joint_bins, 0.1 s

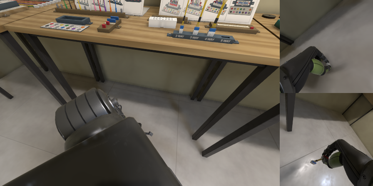R joints -13 48 -25 126 2 -70 63, 336 -279 337, -1 -1 -100, 97 -26 0, 3, tips 14 36 124, 23 55 125, 6 54 126, -10 43 56, -22 42 51. L joints 12 35 -81 54 -11 -47 143, 263 393 45, -1 0 -100, -57 -82 1, 1, tips 16 -35 125, 16 -57 126, 7 -45 64, -10 -42 58, -22 -41 52. Torso joints 15. Base. Head 57 49. Camera 61 66 981, 36 55 -75, 84 -54 0

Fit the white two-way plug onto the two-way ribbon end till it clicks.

128 128 128 128 128 128 128 0 128 128 128 128 128 128 128 128 128 128 128 128 128 128 128 128 128 128 128 128 128 128 1 128 128 128 128 128 128 128 128 128 128 128 128 128 128 128 128 125 119 141 128 128
